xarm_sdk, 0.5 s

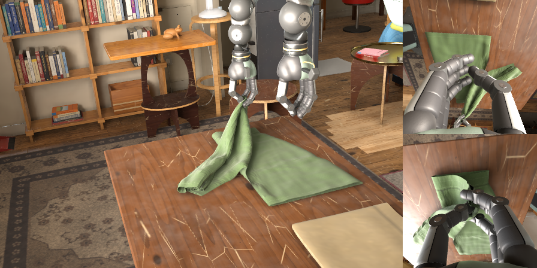R 518 -310 911, 0 0 -100, -100 -1 0, 0, tips 0 0 140, 23 -6 140, 0 16 148, -23 -3 141. L 524 105 1031, 0 1 -100, 100 1 0, 0, tips 0 6 144, 23 -2 146, 0 -8 148, -23 -3 146. Base. Camera 1039 1177 1509, -22 -89 -41, -96 27 -8
right.set_servo_cartesian([518.1, -309.7, 911.4, -179.7, 0.0, -89.5])
right.set_gripper_position(0)
right.move_thumb(0.0, 0.2, 140.3)
right.move_index(23.0, -5.7, 139.9)
right.move_middle(0.0, 16.3, 148.0)
right.move_ring(-23.0, -3.2, 141.4)
left.set_servo_cartesian([524.2, 105.0, 1031.4, 179.8, -0.4, 90.4])
left.set_gripper_position(0)
left.move_thumb(0.0, 5.8, 144.4)
left.move_index(23.0, -2.4, 145.6)
left.move_middle(0.0, -8.2, 147.7)
left.move_ring(-23.0, -2.6, 145.5)
base.move(0.0, 0.0, 0.0)

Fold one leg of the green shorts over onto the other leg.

right.set_servo_cartesian([519.0, -309.8, 911.1, -179.7, 0.0, -89.5])
right.move_thumb(0.0, 17.4, 128.4)
right.move_index(23.0, -6.1, 139.7)
right.move_middle(0.0, -7.1, 138.7)
right.move_ring(-23.0, -6.0, 140.0)
left.set_servo_cartesian([525.3, 105.0, 1030.9, 179.8, -0.4, 90.4])
left.move_thumb(0.0, 4.8, 142.4)
left.move_index(23.0, -2.5, 145.6)
left.move_middle(0.0, -4.2, 145.7)
left.move_ring(-23.0, -2.7, 145.5)
base.move(55.7, 0.0, 0.0)
